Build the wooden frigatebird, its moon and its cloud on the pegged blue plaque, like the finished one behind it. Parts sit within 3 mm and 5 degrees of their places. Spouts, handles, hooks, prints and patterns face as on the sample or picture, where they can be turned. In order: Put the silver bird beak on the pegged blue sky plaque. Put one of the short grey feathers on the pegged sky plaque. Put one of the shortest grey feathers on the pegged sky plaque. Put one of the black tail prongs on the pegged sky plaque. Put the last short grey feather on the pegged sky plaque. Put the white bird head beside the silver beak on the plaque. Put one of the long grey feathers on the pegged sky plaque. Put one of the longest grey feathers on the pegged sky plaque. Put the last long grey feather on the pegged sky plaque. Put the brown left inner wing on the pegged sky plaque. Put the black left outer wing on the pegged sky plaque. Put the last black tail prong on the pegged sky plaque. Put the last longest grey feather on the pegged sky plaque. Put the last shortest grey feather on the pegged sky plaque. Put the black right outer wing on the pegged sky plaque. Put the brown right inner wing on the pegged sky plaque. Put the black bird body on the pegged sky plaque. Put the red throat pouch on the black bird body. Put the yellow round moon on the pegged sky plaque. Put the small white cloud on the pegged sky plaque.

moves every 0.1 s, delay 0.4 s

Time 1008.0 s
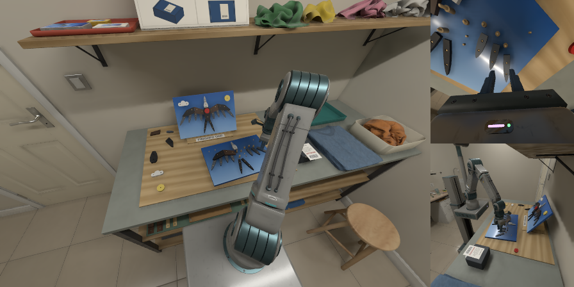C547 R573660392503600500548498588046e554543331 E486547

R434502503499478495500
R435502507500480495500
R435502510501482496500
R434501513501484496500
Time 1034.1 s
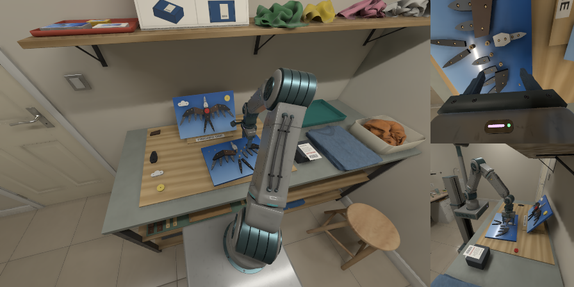C547 R547657401507600502478499598078e547542333 E486547

R435498506505482491500
R435499508505482491500
R435500509506482492500
R435500511507482493500
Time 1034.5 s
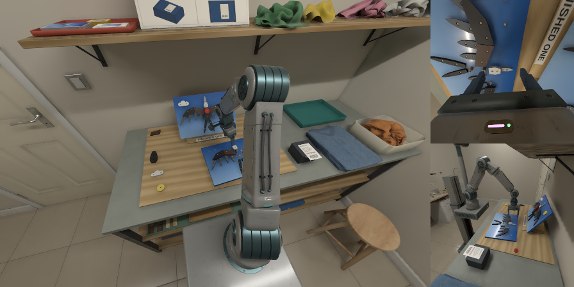C547 R521654402519598510455500589078e530540332 E486547

R435500513507482493500e458513500
R435500515508482493500e459515501
R435500516508482494500e461518501
R435499518508483495500e465520502
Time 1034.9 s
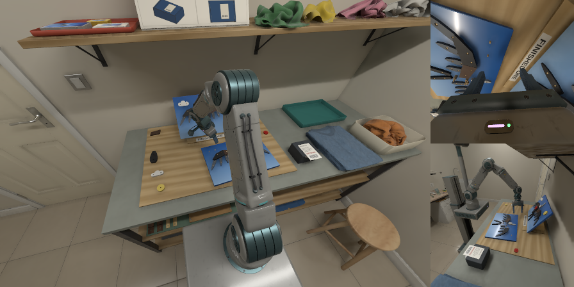C547 R495654405526594523434500575078e514542332 E486547

R436499520508483495500
R436500521509483495500
R437501522509482496500
R437501523510483497500
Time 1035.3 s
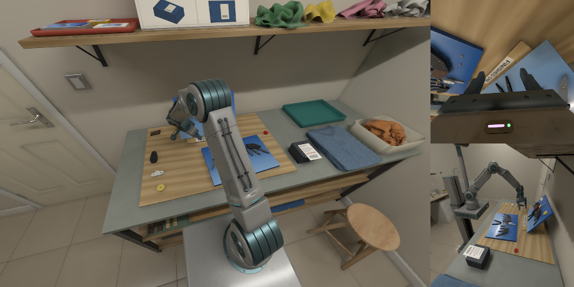C547 R469654411527588539418500557078e498548333 E486547

R438502525510483498500
R438504526510483498500
R439505527509483499500
R439508528509483499500
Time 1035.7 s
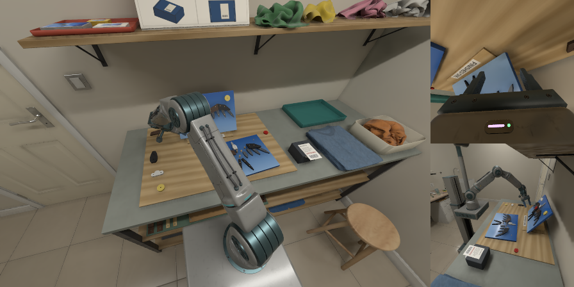C547 R443654420521581554407501536078e485558334 E486547

R440512529509483500500
R446519526509485500500
R457525522507488501500
R472525515505492501500
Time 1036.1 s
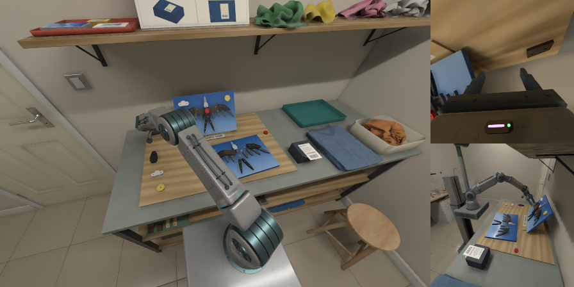C547 R421655428512574566401500517078e473573336 E486547

R487520509
R496512504
R500505501501499500500
R500501501
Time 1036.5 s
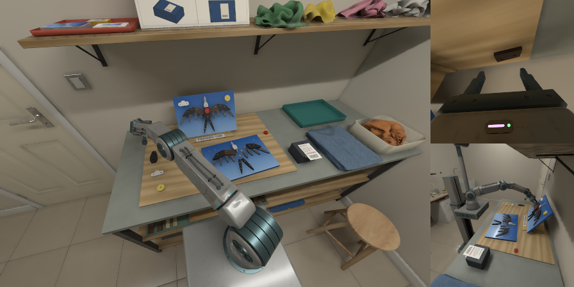C547 R398663439497566575400500495078e464596339 E486547

hold
hold
hold
hold
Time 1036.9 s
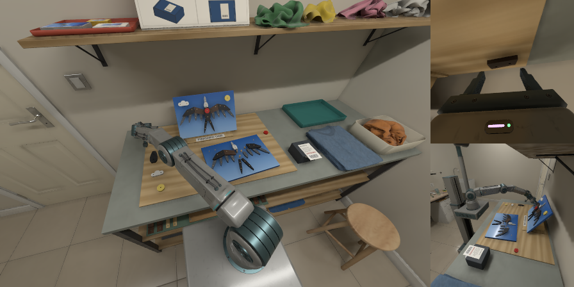C547 R396668440495564577400500493078e463606339 E486547

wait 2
R500505500
R500509500
R499512499
R500510500
R500508500
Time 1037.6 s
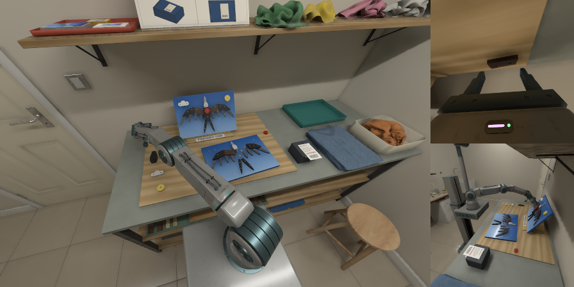C547 R396668440495564577400500493078e463606339 E486547

R500504500
R500502500
hold
R500500500499500501486
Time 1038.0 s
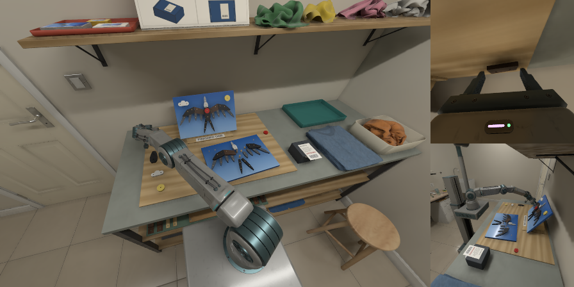C547 R396671440495564577400500493078e462609339 E486547

hold
R500500500500500500500
hold
hold
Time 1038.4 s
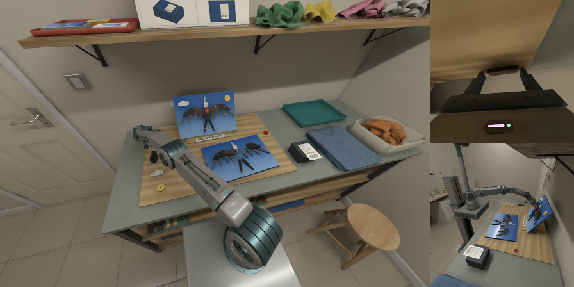C547 R396673440495564577400500493078e462610339 E486547

hold
R501500500500500500485
hold
hold
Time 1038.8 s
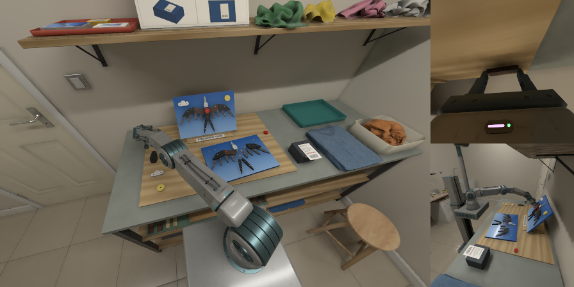C547 R396673440494564576400500493064e462610339 E486547

hold
hold
hold
R500495500
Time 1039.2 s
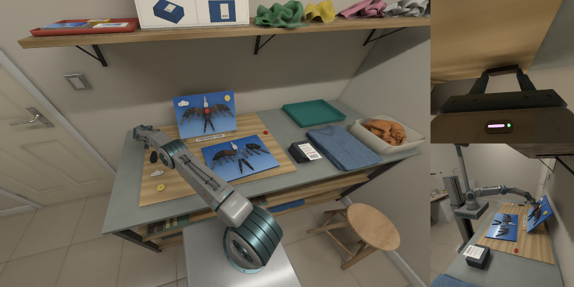C547 R396673440494564576400500493062e462610339 E486547

R501489499500501500500
R509482493500504500500
R519479484500509500500
R534481473500515500500
R545488464500521500500
R552495460500524500500
R552500460500524499500e501466484
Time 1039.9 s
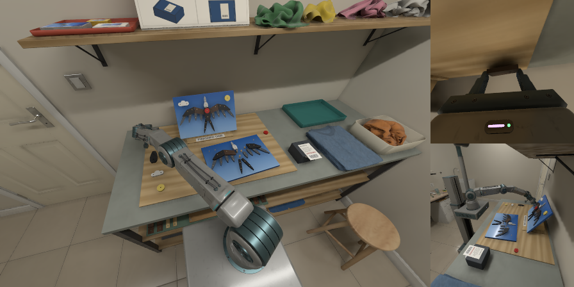C547 R397669439496564577400500495062e462605339 E486547

R546506465499521499500e501478489
R538511471499518499500e499488492
R524513481500512500500e497497495
R512512489500506500500
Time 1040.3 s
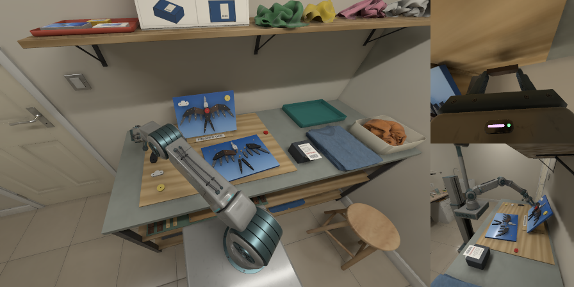C547 R413664427514564576402499519062e462584332 E486547

hold
hold
R500500500500501500500
hold
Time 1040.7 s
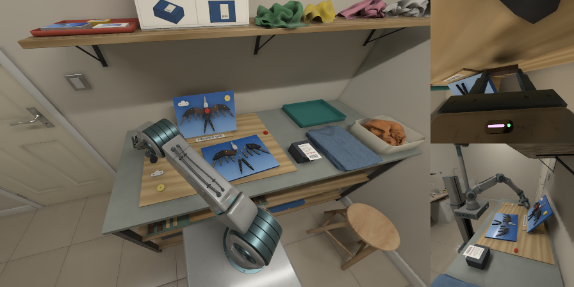C547 R428668415532564570409499542062e462577328 E486547

hold
R500505500
R500510500
R500511500
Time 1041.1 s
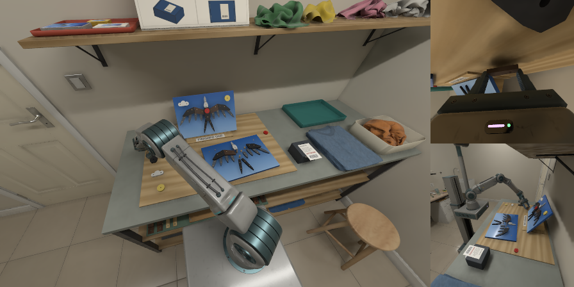C547 R429669414533564569410500544062e462578328 E486547

R500506500
R500502500
hold
hold
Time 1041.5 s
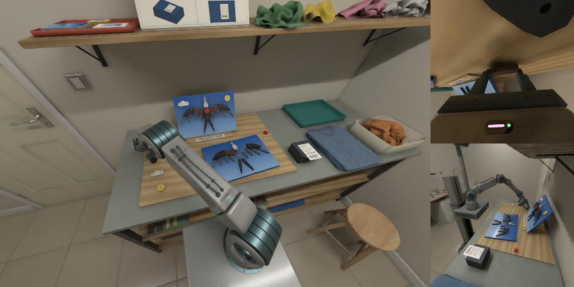C547 R429671414534564569410500544062e461579328 E486547

hold
R501500500500500500510
hold
hold
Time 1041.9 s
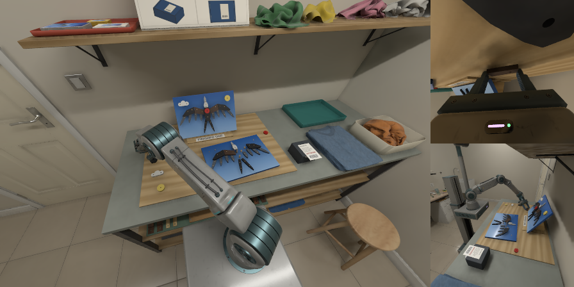C547 R429673414534564569410500544062e461580328 E486547

hold
R500499500
R500494500
R500488500499501500500
R500484500496506502500
R500484500492513505500
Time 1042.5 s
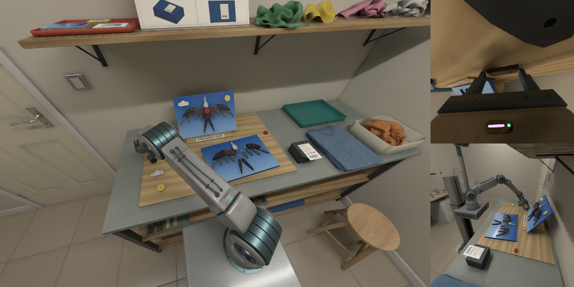C547 R429673414534564569410500544072e461580328 E486547

R500487499487522509500
R500491498484529512478
R500494498483533516500
R500497498484534519500
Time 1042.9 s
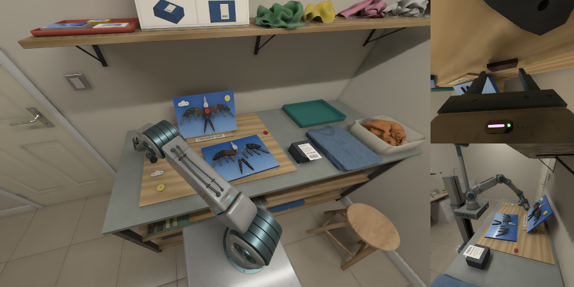C547 R429669415535566567411500547072e462579329 E486547

R500498499487535521500
R500500499489535522500
R499503499492535523500
R499504499495534523500
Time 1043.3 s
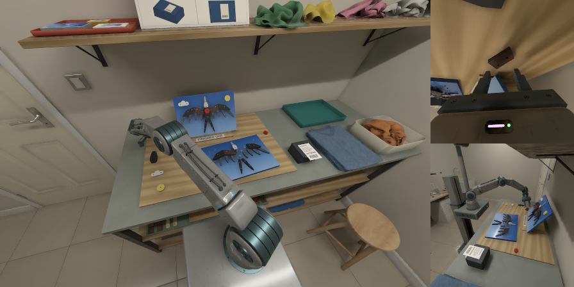C547 R429665414542580543430499571051e466586337 E486547

R499506499498530520500
R500508499499524517500
R500510499500516511500
R500508500500509507500
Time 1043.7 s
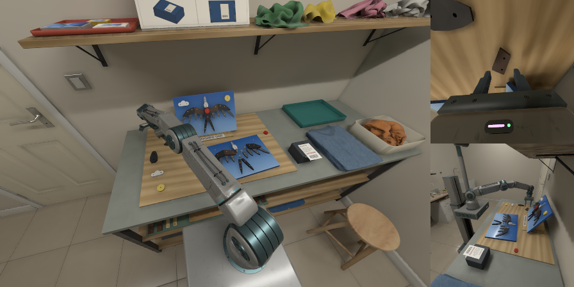C547 R429665413525597507477499597050e473594346 E486547

R499505500
hold
hold
hold
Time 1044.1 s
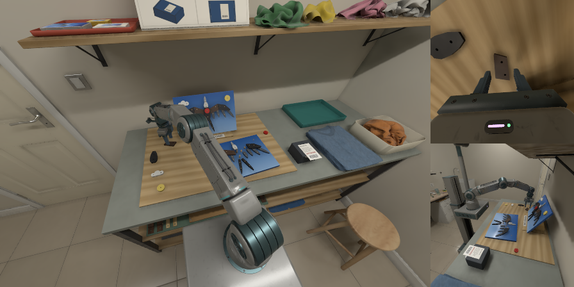C547 R429668413502600500512500599050e483585350 E486547

hold
R500505499500497500500
R500510498500495500500
R500513498
R500511500
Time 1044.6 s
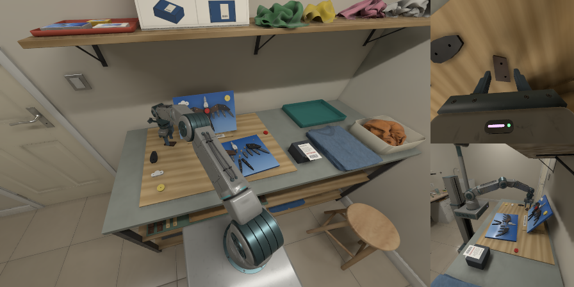C547 R428669413500600500514500599050e484584350 E486547

R500508500
R500505500
hold
hold
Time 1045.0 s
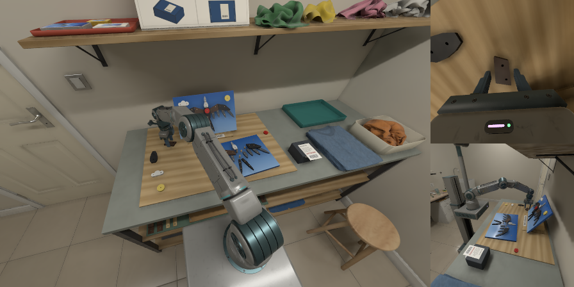C547 R428673413500600500510500599050e484586351 E486547

R500500500500500500471
hold
hold
hold
hold
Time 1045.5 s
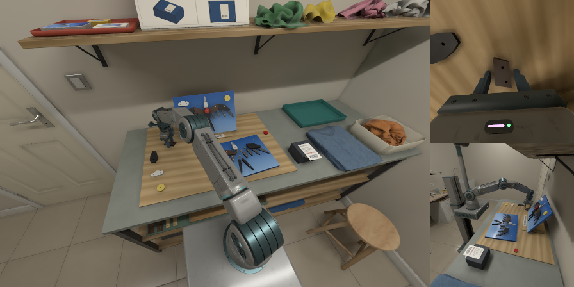C547 R428675413500600500510500599050e483587351 E486547

hold
R500495500
R502489500
R511478499501498500500
R523471497500495500500
R540468494500492500500
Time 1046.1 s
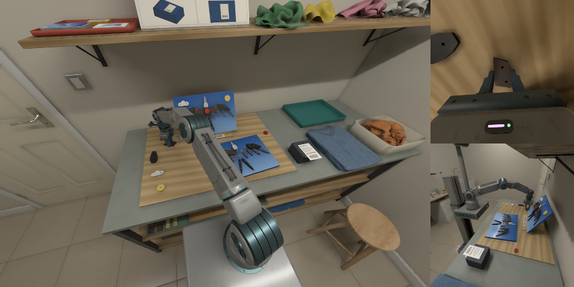C547 R428675413500600500510500599034e483587351 E486547

R555472492499490500500
R563477491500489500500
R565481491500488500500
R566485490500488500500e548465491
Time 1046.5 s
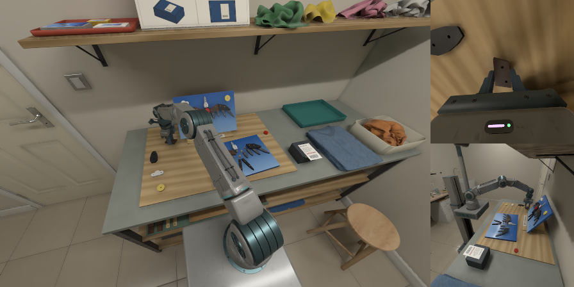C547 R432668412500600501507499600034e487579350 E486547

R566488490499487500500
R567490491499487500500
R567492491499488499500
R567493491500488499500
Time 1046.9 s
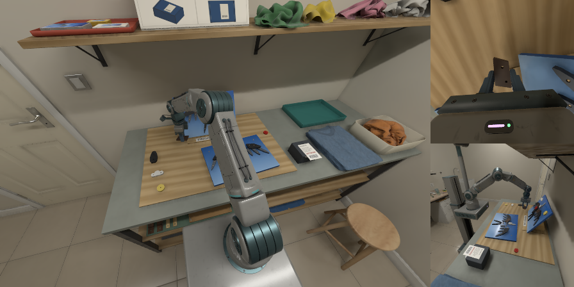C547 R455658409500600501492499600034e504560347 E486547

R567495490500488500500
R567497490500487500500
R567499491500487500500
R567501491500487500500
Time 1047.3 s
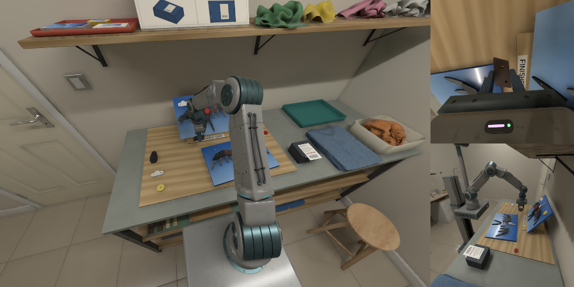C547 R482654405500600500475500597034e522549342 E486547

R567504490499488500500
R567509490499488500500
R564514491500488500500
R554520493500490500500
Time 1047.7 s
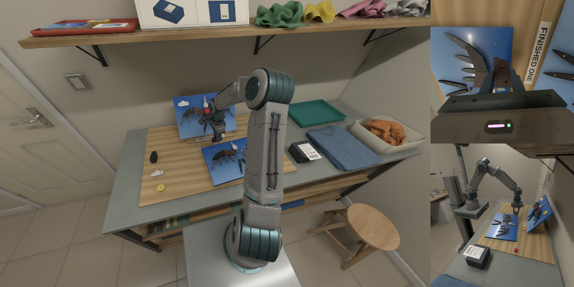C547 R509653401500600501458500591034e538543335 E486547

R542524494500492500500
R525522497
R511517498500498500500
R502508499
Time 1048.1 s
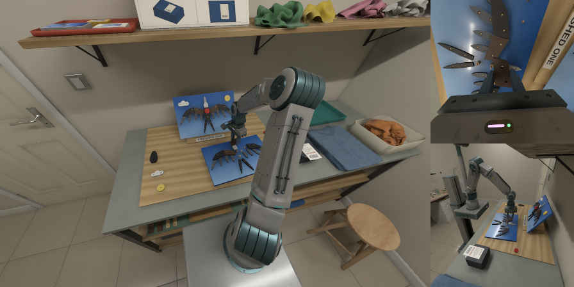C547 R535656397500600500443500582034e552542331 E486547

R500503500
hold
hold
hold
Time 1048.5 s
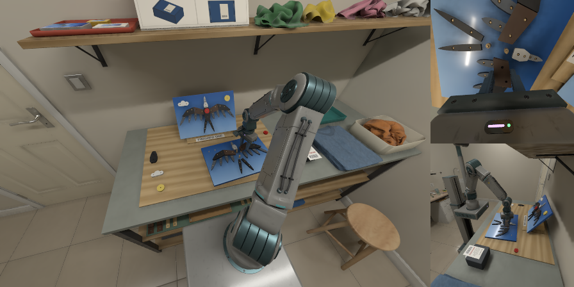C547 R547664396499600500438500578034e559546332 E486547

R500502500
R500504501
R500506501
R500506501
R500508500
R500509500
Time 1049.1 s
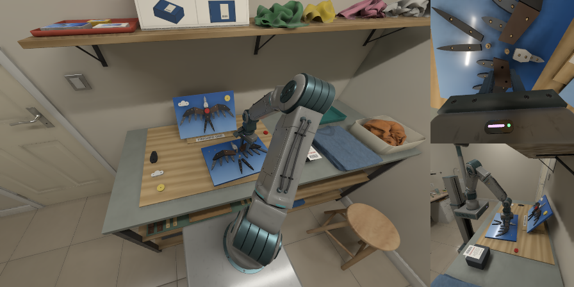C547 R547665396500600500437500578034e559546333 E486547

R501510500
hold
R500503500
R500501500
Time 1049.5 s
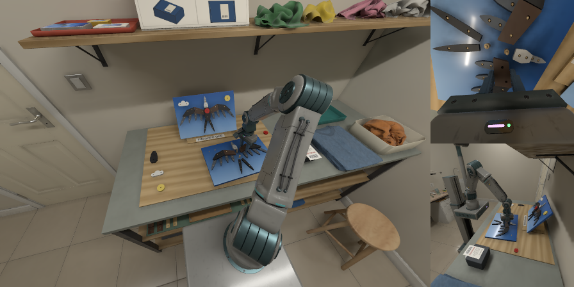C547 R547667396500600500437500578034e559547334 E486547

hold
hold
R501501500500500500510
R501501500500500500506
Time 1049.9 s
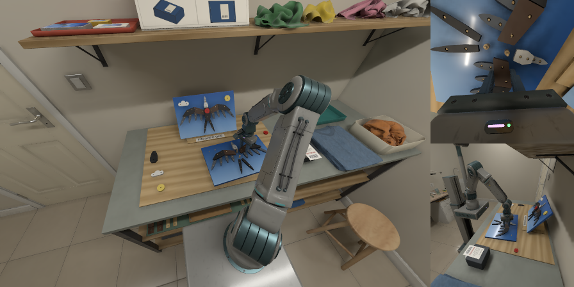C547 R547669396500600500437500578034e559548335 E486547

hold
R500500500
R500497500
R499492500500500499500
R492485499500499499500
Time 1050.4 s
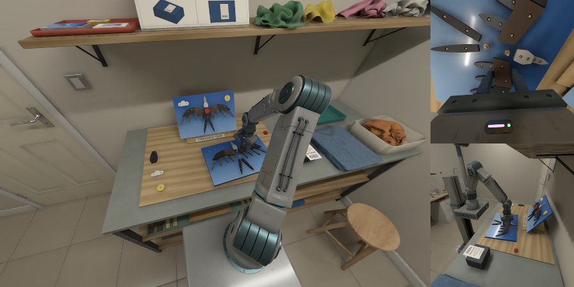C547 R547669396500600500437500578040e559548335 E486547

R480479498500496500500
R464478496500492500518
R448481495500487500500
R436486494500485500500
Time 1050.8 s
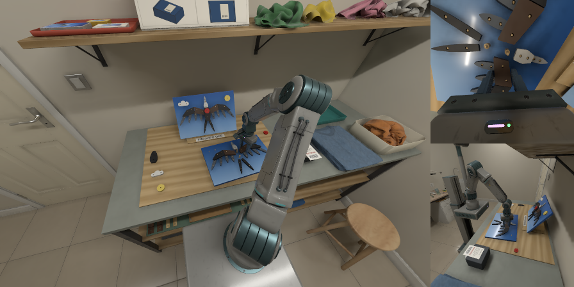C547 R547668396500600500437500578040e559547334 E486547

R432491493500484500500
R432494493500484500500
R432496493500484500500
R432497493500484500500
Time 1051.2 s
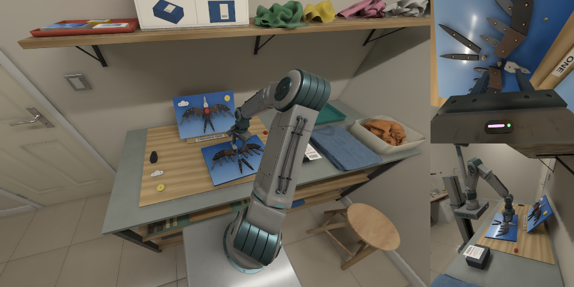C547 R538661395501600500432500573058e552543331 E486547

R432499493500484501500
R432500493500484501500
R433501493499484500500
R432501494500484500500
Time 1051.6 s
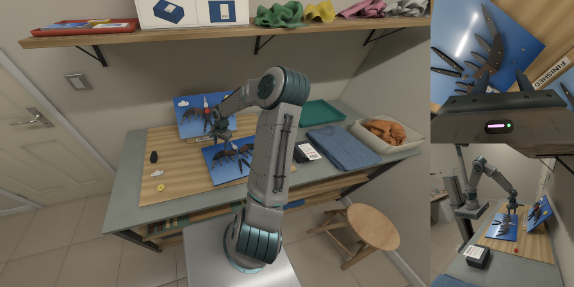C547 R507657392501600500416501554058e541542333 E486547

R432503494500484500500
R432505493500484501500
R432506493500485501500
R433507493500485501500
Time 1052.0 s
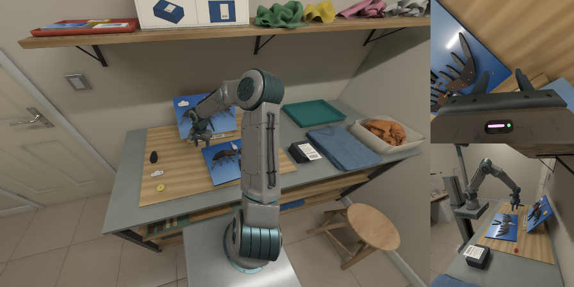C547 R483657390500600500407500537058e529545338 E486547

R433508493500484500500
R433510493501484500500
R433513493501484501500
R439517494500486501500
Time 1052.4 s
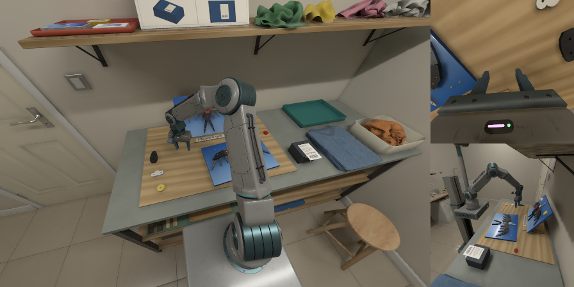C547 R453658387500600500401500513058e514553344 E486547

R448521495500488501500
R463521497500491500500
R479517498
R492510500
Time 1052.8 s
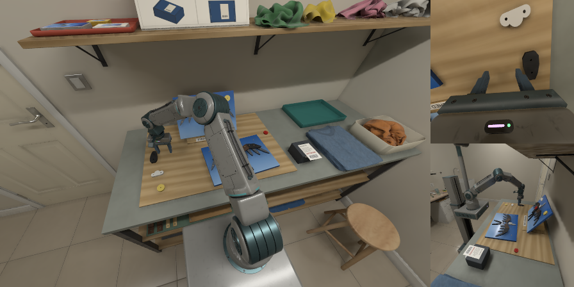C547 R429661384501600500400501493058e496566347 E486547

R499504500501500501500
hold
hold
hold
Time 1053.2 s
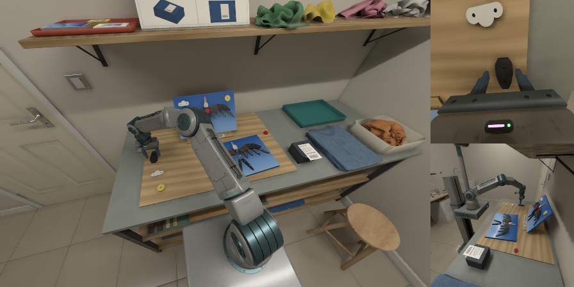C547 R410670382501600500403501478058e483579347 E486547

hold
R500506500
R500511501
R500512501
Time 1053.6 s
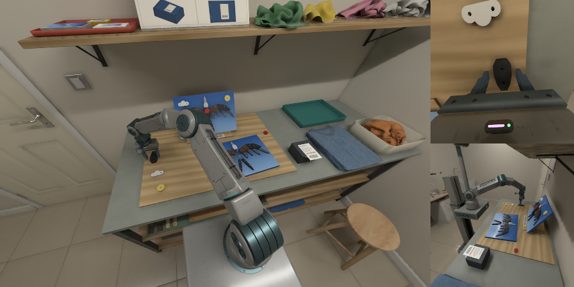C547 R409671382500600501403500478058e483579347 E486547

R500506501
hold
hold
R500500500500500500471
hold
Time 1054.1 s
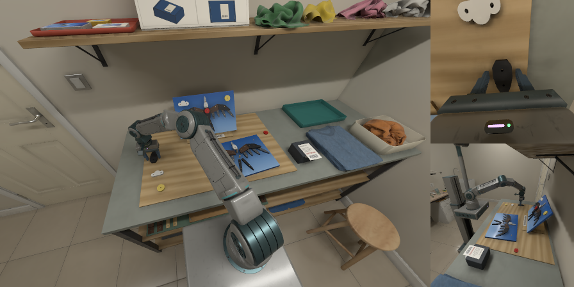C547 R409674382500600500402500478058e483581348 E486547

hold
hold
hold
hold
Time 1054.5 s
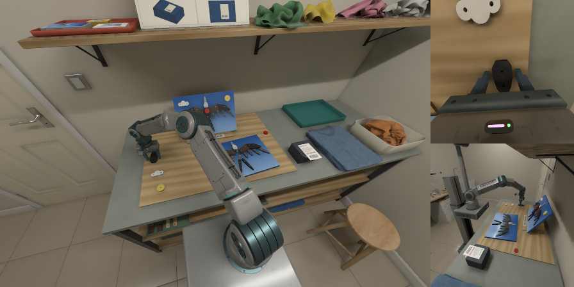C547 R409675383500600500403500478049e482581348 E486547

R500495500
R501489500
R508478500500505500500
R519471501500512500500
R536468502499524500500
R550471503499534500500
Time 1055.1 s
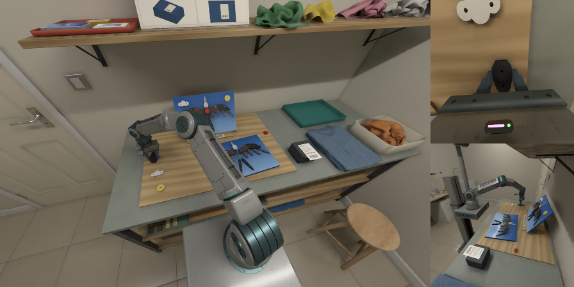C547 R409674382500600500403500478042e482581348 E486547

R559476503500540500500e541457492
R562481503500542499500
R564486503499543499500
R564489503499544499500
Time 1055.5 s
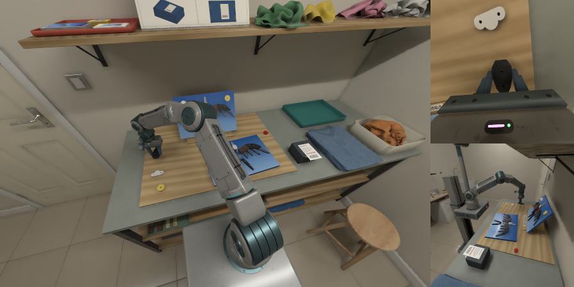C547 R419663383500600500400500500042e489571347 E486547

R564491503500544499500
R564493503500544499500
R564495503500544500500
R564496504500544500500
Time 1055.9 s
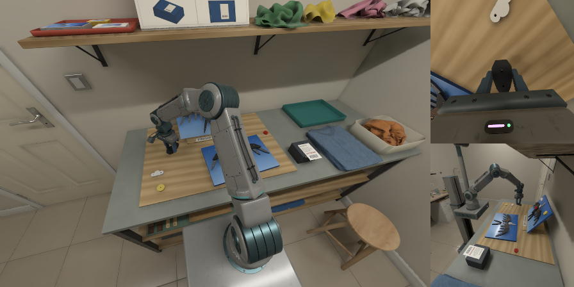C547 R444656384500600500417500555042e505554342 E486547

R564496504500544500500
R564498504500544499500
R565500503500544499500
R564501503499544499500
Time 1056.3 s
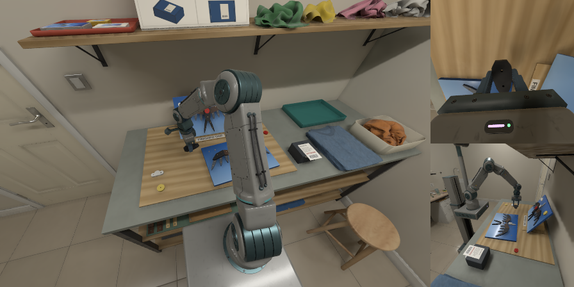C547 R469653385500600500464500593042e516543334 E486547

R564502503500544500500
R564503504500544500500
R564505503500544500500
R562508503499543499500
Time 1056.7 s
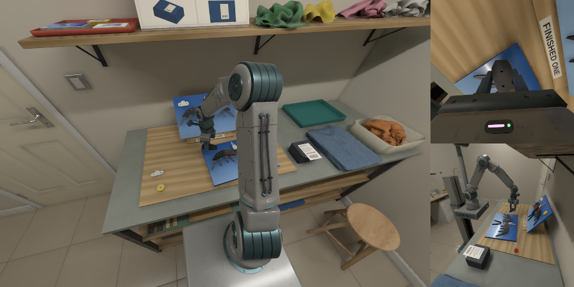C547 R495653387500600500524500597042e524537328 E486547

R554512503500537499500
R544513503500530499500
R528512501500519500500
R515510501500510500500
